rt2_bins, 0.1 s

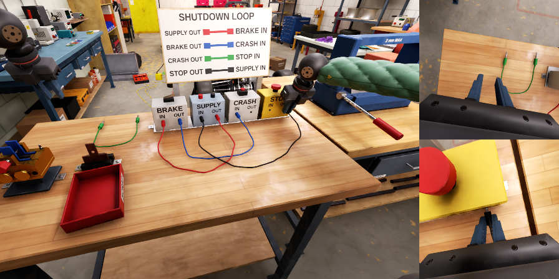R 747 -568 58, 35 -3 -94, -9 -100 0, 13. L 878 269 182, 32 -6 -95, -17 -98 0, 27. Camera 144 -29 440, 77 -25 -59, -31 -95 0

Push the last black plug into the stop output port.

0 132 127 127 129 125 128 255 128 128 128 128 128 128 192
